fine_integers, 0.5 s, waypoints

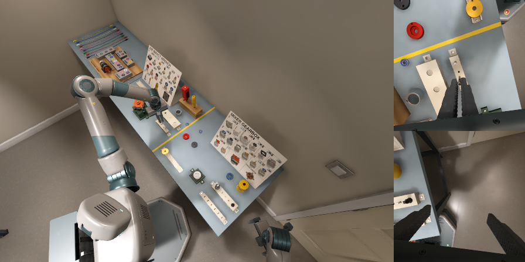R 602 -239 163, 0 0 -100, 0 -100 0, 128. L 332 608 113, 0 0 -100, -99 -17 0, 8. Base. Camera 342 -123 1173, 16 46 -87, 94 -34 -1
60219,-23912,16269,-31392,27,-54,12800,33162,60846,11293,-23983,20244,22,804,0,0,0

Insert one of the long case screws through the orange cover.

60206,-23886,16283,-31392,28,-64,12800,26928,78496,19298,-22616,21819,-19,26,4,-1,2
